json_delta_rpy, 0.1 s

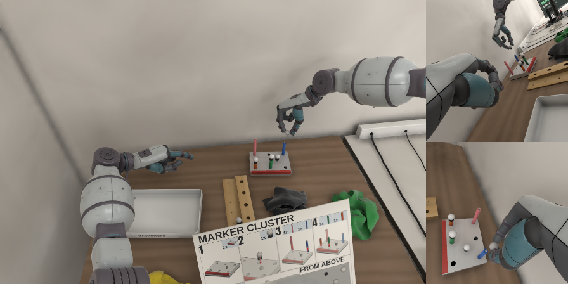R 863 -215 159, -11 5 -99, 79 61 -6, 4, tips 20 39 153, 24 74 155, 9 54 85. L 824 250 120, 16 -47 -87, -27 83 -49, 0, tips 44 -96 117, 40 -136 150, 8 -50 80. Base. Camera 28 240 931, 73 -14 -66, -24 -97 -6

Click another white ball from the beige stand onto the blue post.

{"right": {"position": {"x": -1.0, "y": 0.2, "z": -0.6}, "rotation": {"roll": 1.5, "pitch": 1.2, "yaw": -1.9}, "grip": 0.00}}
